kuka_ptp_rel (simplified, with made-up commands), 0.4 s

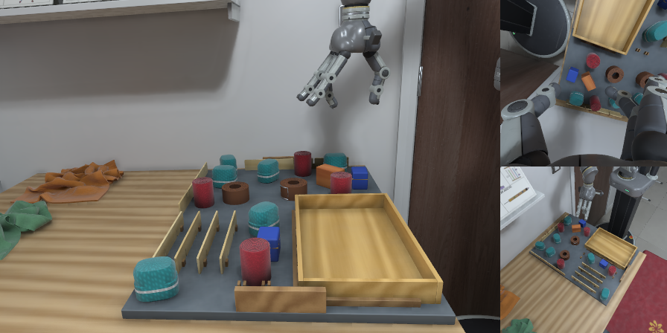R joints 6 14 2 126 -13 46 -39, 476 -31 276, 0 0 -100, 92 38 0, 82, tips 0 -54 176, 30 116 165, 0 51 178, -30 121 160. Torso joints 858. Camera 504 932 423, 23 -92 -31, -97 -22 -6

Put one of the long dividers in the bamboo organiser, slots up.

PTP_REL {A1 0.01, A2 0.27, A3 0.05, A4 0.06, A5 0.07, A6 -0.39, A7 0.18}
GRIP(82.0)
SET_torso({t1 -35.9})
